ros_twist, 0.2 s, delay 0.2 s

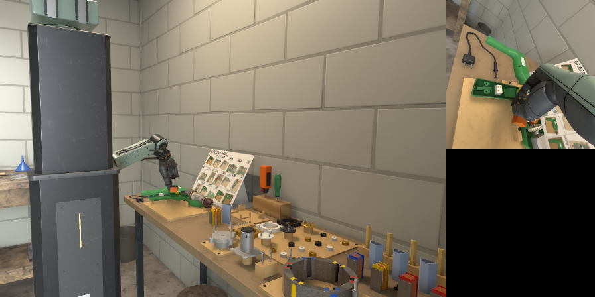R 224 -486 103, -8 -17 -98, 80 -60 3, 10, tips 20 34 148, 22 74 150, 8 54 76, -14 52 68. Base. Camera -1209 154 431, 83 -56 -9, -56 -83 1

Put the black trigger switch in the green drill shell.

twist: {linear: {x: 0.045, y: -0.004, z: -0.014}, angular: {x: 0.03, y: 0.00, z: 0.70}}
gripper: {position: 0.000}
thumb: {thumb_x: 0.000, thumb_y: 0.000, thumb_z: 0.000}
index: {index_x: 0.000, index_y: 0.000, index_z: 0.000}
middle: {middle_x: 0.000, middle_y: 0.000, middle_z: 0.000}
ring: {ring_x: 0.000, ring_y: 0.000, ring_z: 0.000}
cmd_vel: {linear: {x: 0.000, y: 0.000}, angular: {z: 0.00}}
